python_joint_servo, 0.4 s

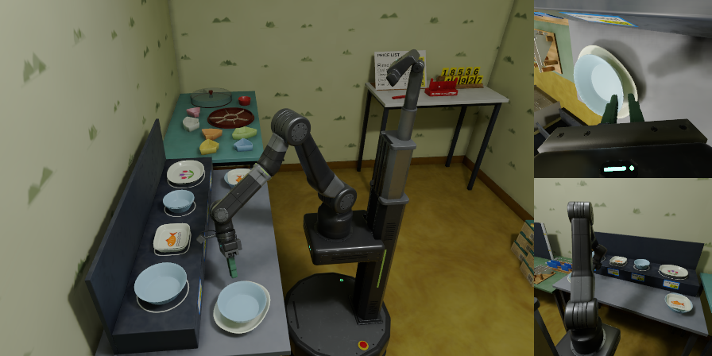R joints -27 40 84 37 55 -10, 491 282 82, -13 48 -87, 23 -83 -50, 18. Torso joints 410. Base. Camera 439 1198 1055, -7 -84 -54, -100 8 -1
arm.servo_j([-0.469, 0.703, 1.462, 0.638, 0.968, -0.171])
arm.gripper.move(0.018)
torso.move(0.410)
base.move(0.000, 0.000, 0.000)

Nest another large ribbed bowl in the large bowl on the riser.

arm.servo_j([-0.493, 0.746, 1.472, 0.670, 0.912, -0.198])
